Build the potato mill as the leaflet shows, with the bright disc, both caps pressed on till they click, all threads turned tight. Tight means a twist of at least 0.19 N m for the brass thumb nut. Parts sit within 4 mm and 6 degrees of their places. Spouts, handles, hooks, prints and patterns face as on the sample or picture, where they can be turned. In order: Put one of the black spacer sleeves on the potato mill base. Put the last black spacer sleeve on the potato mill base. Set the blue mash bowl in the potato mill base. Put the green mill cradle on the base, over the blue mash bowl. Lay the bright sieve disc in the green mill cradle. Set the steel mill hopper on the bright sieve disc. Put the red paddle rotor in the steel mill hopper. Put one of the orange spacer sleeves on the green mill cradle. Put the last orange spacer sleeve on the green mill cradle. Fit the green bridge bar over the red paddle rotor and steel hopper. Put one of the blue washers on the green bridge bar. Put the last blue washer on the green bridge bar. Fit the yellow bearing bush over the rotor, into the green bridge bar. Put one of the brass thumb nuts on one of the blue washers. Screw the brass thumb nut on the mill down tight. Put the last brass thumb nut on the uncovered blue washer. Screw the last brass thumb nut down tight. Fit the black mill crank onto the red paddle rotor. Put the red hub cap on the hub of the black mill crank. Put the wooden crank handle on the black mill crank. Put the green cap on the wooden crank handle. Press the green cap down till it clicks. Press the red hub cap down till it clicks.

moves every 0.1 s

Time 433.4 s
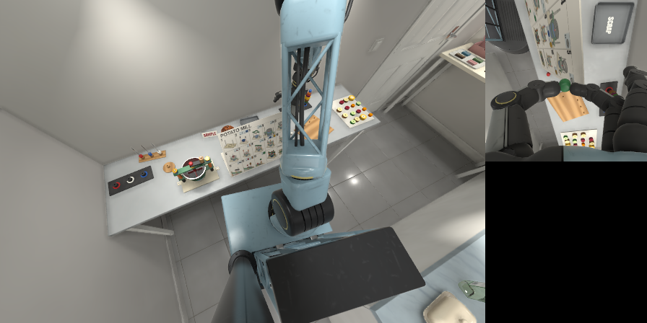C563 R559669414494600501477498597014t500479658i530604671m500516660r470604671e523517342

R447500474499498501500e481489475
R447500473499497501500e481490476
R446500473499497501500e483490475
R447500473499498501500e486491476
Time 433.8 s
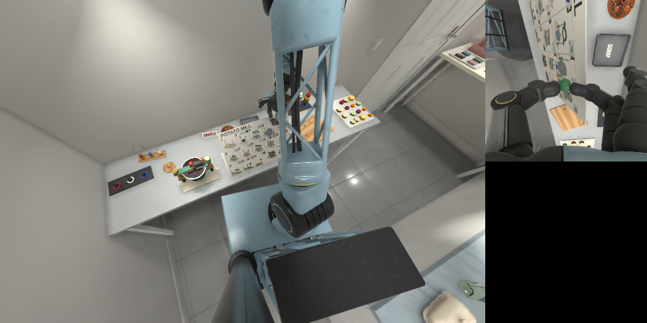C563 R538669403493600500474498597014t500479658i530604671m500516660r470604671e516513331

R447500473499498501500e487492476
R447500473499497501500e487493477
R446500473e488494477
R447500474499498501500e488495479
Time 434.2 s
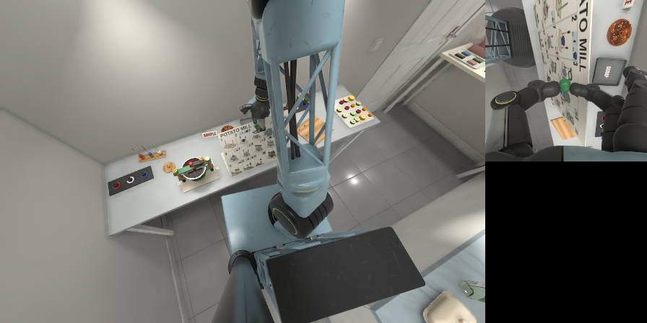C563 R513670391492600499471499596014t500479658i530604671m500516660r470604671e510509321

R447500474500497502500e488495480
R447500473500497502500e488496481
R447500472499497501500
R447500473499498501500
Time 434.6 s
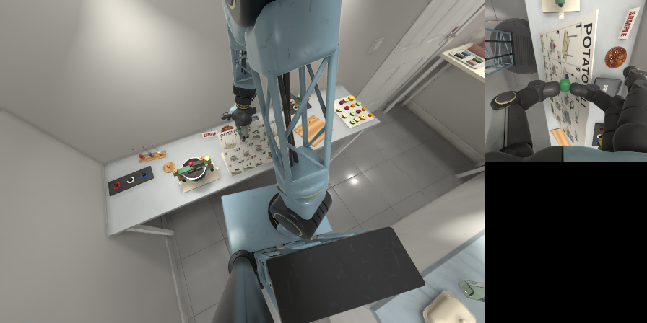C563 R495670382491600498468499595014t500479658i530604671m500516660r470604671e505508313

R446500474499498501500
R447500474499498501500
R447501473499497502500
R447503474500497502500
